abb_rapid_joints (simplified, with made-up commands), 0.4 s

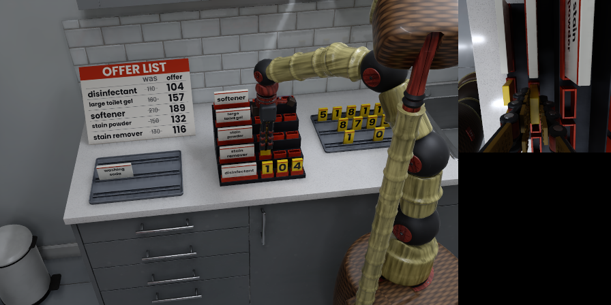R joints -16 6 23 89 0 61 -54, 572 153 130, 1 0 -100, 94 -35 1, 11. Torso joints 150. Base. Camera -540 814 1142, 70 -33 -63, -45 -89 -3
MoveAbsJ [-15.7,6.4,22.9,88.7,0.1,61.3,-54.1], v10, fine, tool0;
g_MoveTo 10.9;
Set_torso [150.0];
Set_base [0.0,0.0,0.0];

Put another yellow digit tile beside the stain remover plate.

MoveAbsJ [-15.7,6.6,23.8,89.4,0.1,59.5,-54.2], v40, fine, tool0;
g_MoveTo 0.2;
